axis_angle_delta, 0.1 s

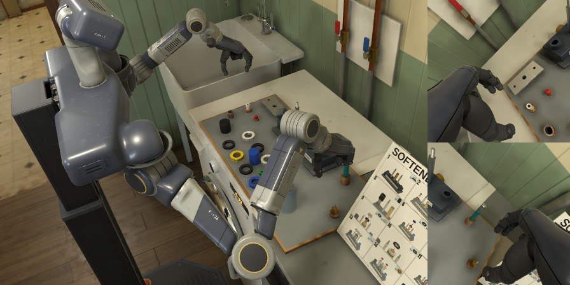R 529 -267 1036, 0 0 -100, 99 15 0, 63, tips 15 7 124, 24 83 125, 6 87 125, -10 40 66, -22 39 59. L 518 313 1049, -1 0 -100, -98 20 1, 63, tips 15 -7 124, 24 -83 125, 6 -87 125, -10 -40 66, -22 -39 60. Base. Camera 44 -940 1839, 20 74 -64, 92 -37 -15

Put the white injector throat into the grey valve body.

right position: 0.0 -0.5 -2.0; rotation: 0.00 0.00 1.00 8.9; gripper: 4.2; thumb: 0.0 1.2 0.0; index: 0.0 -1.2 0.0; middle: 0.0 -1.2 0.0; ring: 0.0 0.0 0.0; little: 0.0 0.0 0.0
left position: 1.0 -0.5 -5.3; rotation: 0.01 -0.04 -1.00 6.0; gripper: 4.2; thumb: 0.0 -1.2 0.0; index: 0.0 1.2 0.0; middle: 0.0 1.2 0.0; ring: 0.0 -0.1 -0.1; little: 0.0 0.0 0.0
base: 0.0 0.0 0.0
